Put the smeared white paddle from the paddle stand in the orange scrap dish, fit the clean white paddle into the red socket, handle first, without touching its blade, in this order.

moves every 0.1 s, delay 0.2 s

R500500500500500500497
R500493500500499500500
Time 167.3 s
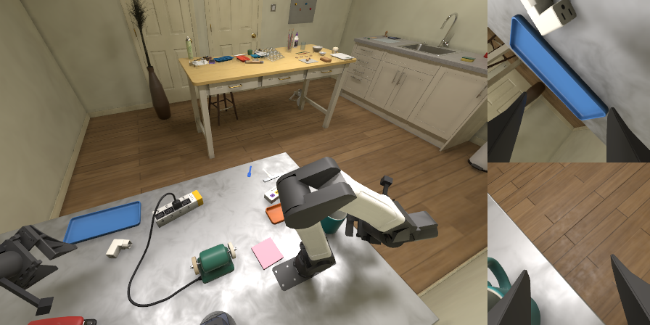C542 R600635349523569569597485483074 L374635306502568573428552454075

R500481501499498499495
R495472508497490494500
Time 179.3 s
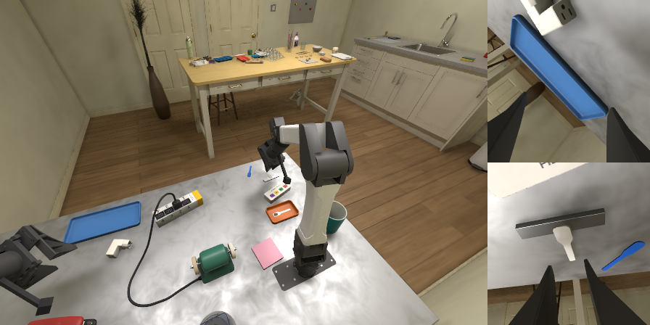C542 R526650408476586546414503449029 L374635306502568573428552454075

R496511507499500500497
R496514509
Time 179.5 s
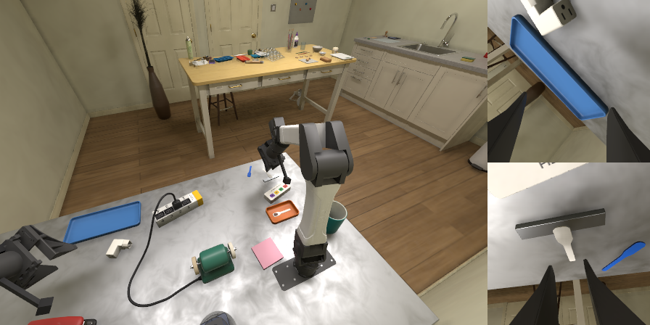C542 R526651408476585546414503450026 L374635306502568573428552454075

R495514509
R495514507
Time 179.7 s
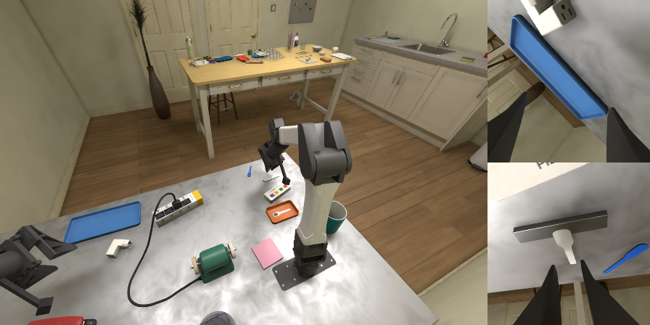C542 R526654410476586545414502450023 L374635306502568573428552454075

R496512505
R498509503
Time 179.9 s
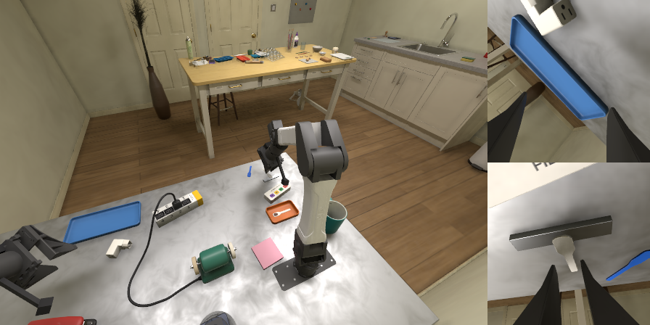C542 R525656411476586545414502450023 L374635306502568573428552454075

R499506500
hold
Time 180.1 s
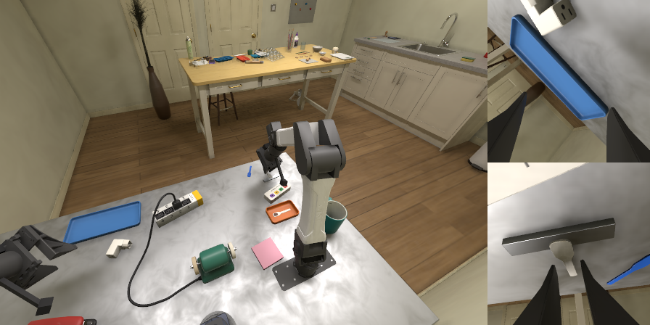C542 R524658412476586546414502450023 L374635306502568573428552454075

R500504499499500500495
R500504499
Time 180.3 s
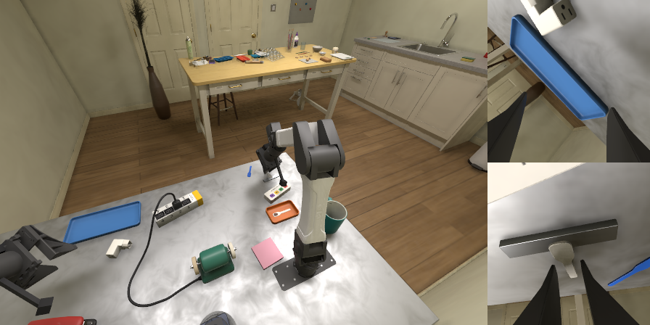C542 R524658412476585546414502450023 L374635306502568573428552454075

hold
R499503499500500500495
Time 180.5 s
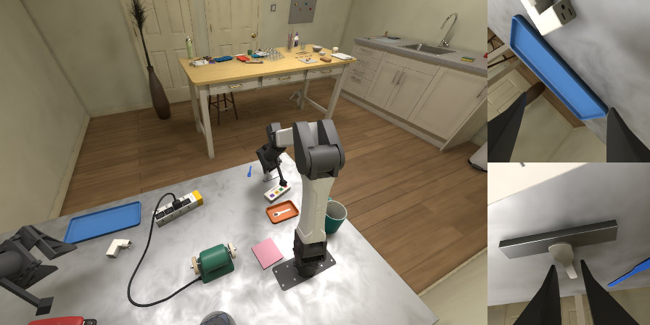C542 R524658412475586546414502450018 L374635306502568573428552454075

R500503499
R500503499499501500496
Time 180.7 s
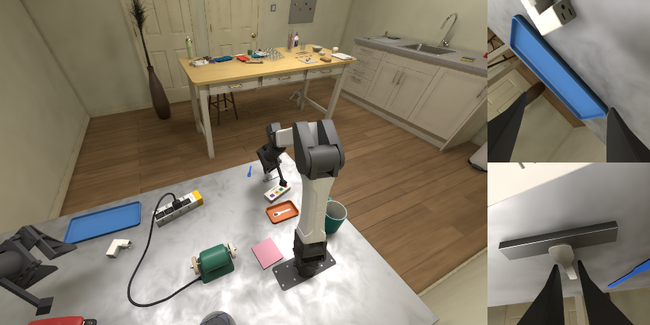C542 R524658412475585546414502449013 L374635306502568573428552454075

hold
R500502499499500500497
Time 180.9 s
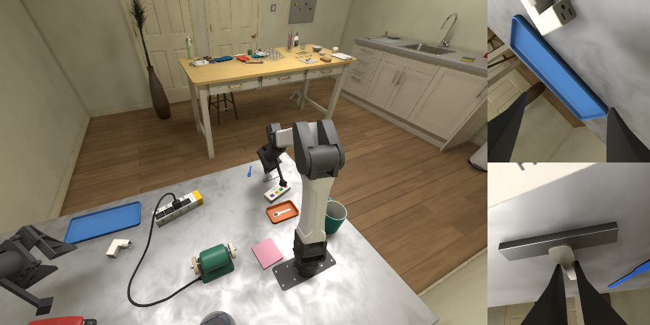C542 R524658412475585546414502450008 L374635306502568573428552454075

hold
hold
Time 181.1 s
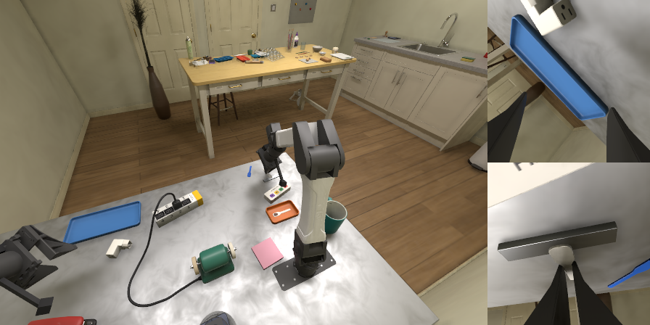C542 R524659412475585546413502450008 L374635306502568573428552454075

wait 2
R501496500499503499500
R503491500497508500500
